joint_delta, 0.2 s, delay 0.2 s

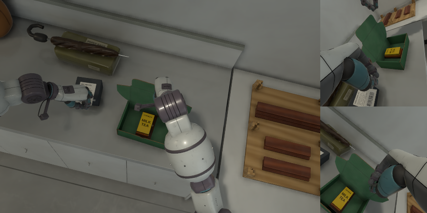R joints 52 31 -30 114 36 -95 29, 687 -134 324, 3 2 -100, 97 22 4, 0, tips 20 50 152, 30 64 155, 6 63 154. L joints 71 61 -77 114 71 -40 4, 620 162 206, 9 -11 -99, -64 76 -14, 0, tips 21 -50 153, 30 -65 155, 6 -63 153. Torso joints 560. Base. Camera 178 -191 1342, 43 4 -90, 29 -95 9

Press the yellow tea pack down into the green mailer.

R568432463382406462573500t501502500i500498500m500500500 L500501500503498500503500t501497499i500503499m500500500 B500500500
